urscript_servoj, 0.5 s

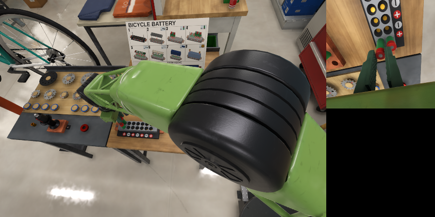R joints -13 50 74 0 56 -27, 1003 217 87, 0 0 -100, -64 77 0, 17. Torso joints 560. Camera 595 225 727, 41 -25 -88, -69 -71 -12
servoj([-0.2269, 0.8751, 1.2883, -0.0032, 0.9762, -0.4652])
rq_move(213)
set_torso([0.560])

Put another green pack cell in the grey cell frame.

servoj([-0.2270, 0.8833, 1.2945, -0.0031, 0.9615, -0.4651])
rq_move(230)
